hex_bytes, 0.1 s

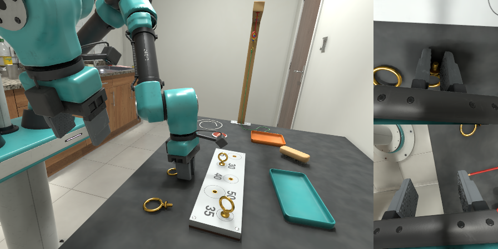R -168 134 331, 8 95 30, 96 0 -28, 62. L 18 314 508, 13 99 -5, -40 1 -92, 16. Camera 331, 2 33 95, 100 -6 0

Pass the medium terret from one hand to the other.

8008008008008008005728098007C1800800800FEF
